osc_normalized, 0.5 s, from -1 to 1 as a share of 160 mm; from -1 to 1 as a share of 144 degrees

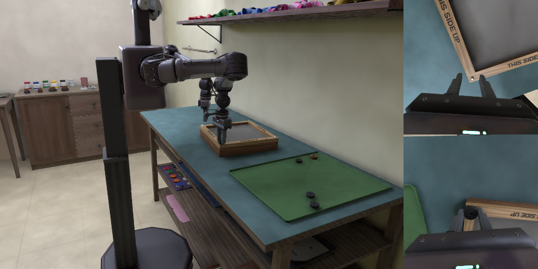R 411 -81 93, 0 0 -100, -18 98 0, 32. L 434 233 118, 0 0 -100, -44 -90 0, 40. Base. Camera -109 -1339 608, 29 89 -34, 95 -31 0

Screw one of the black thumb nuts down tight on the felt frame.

[0.005, -0.002, 0.000, 0.000, 0.000, -0.416, 0.52, 0.000, 0.000, 0.000, 0.000, 0.000, 0.000, 0.27, 0.000, 0.000, 0.000]
